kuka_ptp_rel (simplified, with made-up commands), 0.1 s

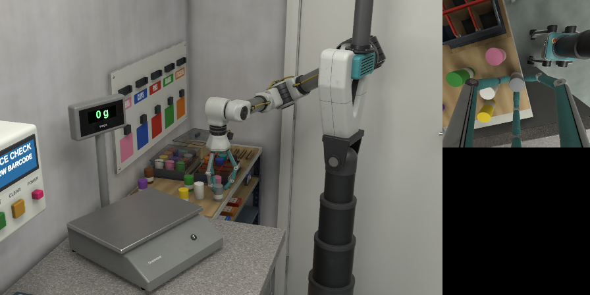R joints 59 11 -88 108 60 -96 -56, 411 119 64, 0 0 -100, -88 47 0, 36, tips 0 -23 200, 23 13 199, -21 13 200. Torso joints 505. Base. Camera -602 1605 878, 52 -78 -35, -83 -56 0

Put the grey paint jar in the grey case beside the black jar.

PTP_REL {A1 0.17, A2 -0.04, A3 0.16, A4 0.15, A5 0.23, A6 -0.22, A7 0.10}
GRIP(17.8)
SET_index({index_x -1.2, index_y -0.6, index_z 0.5})
SET_middle({middle_x 1.3, middle_y -0.7, middle_z 0.0})
